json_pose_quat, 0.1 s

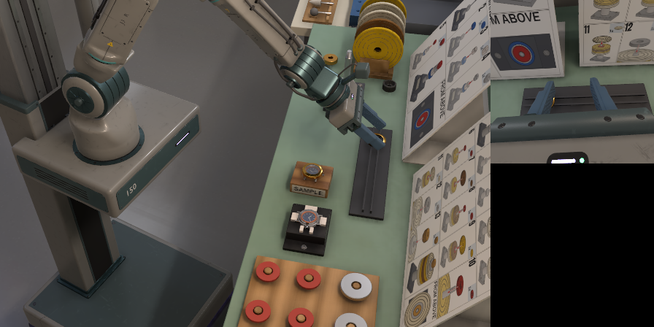R 622 224 973, 70 25 -67, 34 -94 0, 54. Camera 904 -754 1823, -39 62 -69, 86 51 -2
{"arm": {"position": [0.622, 0.224, 0.973], "rotation": [0.072, -0.900, -0.156, -0.400], "gripper": 0.054}}

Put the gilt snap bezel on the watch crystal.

{"arm": {"position": [0.610, 0.260, 0.958], "rotation": [0.083, -0.894, -0.184, -0.400]}}
